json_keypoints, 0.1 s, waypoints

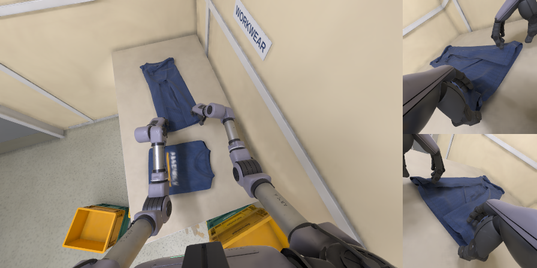R 622 -25 41, -2 7 -100, 81 58 3, 55, tips 15 12 124, 24 81 125, 5 81 125, -14 82 122, -35 82 110. L 567 178 40, 2 -7 -100, -99 16 -3, 53, tips 15 -13 124, 24 -81 125, 5 -82 125, -14 -82 122, -35 -82 110. Base. Camera 216 -6 802, 36 -4 -93, -11 -99 0
{"right": {"points": [624.0, -34.2, 160.3, 591.5, -47.1, 39.6, 652.2, -3.8, 41.7], "thumb": [14.8, 11.8, 124.1], "index": [23.6, 81.3, 125.2], "middle": [5.0, 81.4, 125.5], "ring": [-13.9, 82.2, 121.9], "little": [-35.3, 81.8, 109.8]}, "left": {"points": [565.3, 187.3, 159.9, 531.6, 184.4, 39.1, 603.4, 172.4, 41.4], "thumb": [15.0, -13.3, 124.4], "index": [23.6, -80.8, 125.4], "middle": [5.0, -81.6, 125.4], "ring": [-13.9, -81.5, 121.8], "little": [-35.4, -81.9, 109.6]}, "base": [0.0, 0.0, 0.000]}

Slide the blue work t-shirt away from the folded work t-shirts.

{"right": {"points": [625.3, -35.5, 145.1, 592.2, -46.0, 24.2, 653.9, -3.0, 27.0], "thumb": [15.5, 12.0, 124.1], "index": [23.8, 81.8, 125.2], "middle": [5.0, 82.0, 125.4], "ring": [-14.0, 82.0, 121.9], "little": [-35.5, 81.8, 109.8]}, "left": {"points": [566.4, 189.8, 144.8, 532.4, 186.0, 24.0, 604.8, 172.5, 26.5], "thumb": [14.7, -12.4, 124.4], "index": [23.7, -80.1, 125.4], "middle": [5.0, -82.2, 125.3], "ring": [-14.0, -82.1, 121.8], "little": [-35.8, -82.8, 109.5]}, "base": [-0.5, -0.3, 0.000]}
